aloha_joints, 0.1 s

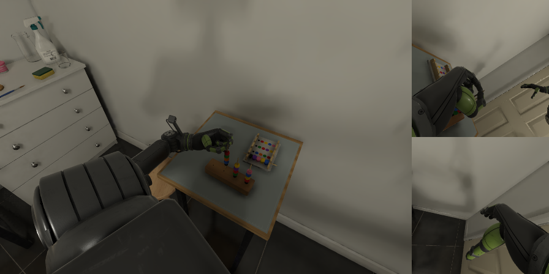R joints 92 60 -58 114 -105 97 -132, 465 -266 394, 0 0 -100, 100 0 0, 96, tips 15 -12 123, 21 106 124, 4 106 125, -13 107 122, -28 104 102. L joints -10 37 16 78 142 -74 -11, 388 339 163, 2 -99 15, -100 -3 -8, 0, tips 18 -38 106, 20 -51 108, 6 -45 63, -10 -42 56, -22 -42 51. Torso joints 445. Base. Head 51 46. Camera 72 64 635, 43 55 -72, 78 -62 0
[-0.176, 0.643, 0.287, 1.368, 2.473, -1.286, -0.195, 0.00, 0.018, -0.038, 0.106, 0.020, -0.051, 0.108, 0.006, -0.045, 0.063, -0.010, -0.042, 0.056, -0.022, -0.042, 0.051, 1.605, 1.049, -1.013, 1.991, -1.832, 1.698, -2.298, 1.00, 0.015, -0.012, 0.123, 0.021, 0.106, 0.124, 0.004, 0.106, 0.125, -0.013, 0.107, 0.122, -0.028, 0.104, 0.102, 0.445, 0.000, 0.000, 0.000, 0.897, 0.797]

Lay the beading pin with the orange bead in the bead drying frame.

[-0.174, 0.681, 0.288, 1.432, 2.436, -1.219, -0.151, 0.00, 0.018, -0.042, 0.104, 0.020, -0.047, 0.105, 0.006, -0.045, 0.062, -0.010, -0.041, 0.057, -0.021, -0.042, 0.051, 1.605, 1.048, -1.014, 1.991, -1.832, 1.698, -2.298, 1.00, 0.015, -0.012, 0.123, 0.021, 0.106, 0.124, 0.004, 0.106, 0.125, -0.013, 0.107, 0.122, -0.028, 0.104, 0.102, 0.445, 0.000, 0.000, 0.000, 0.896, 0.797]
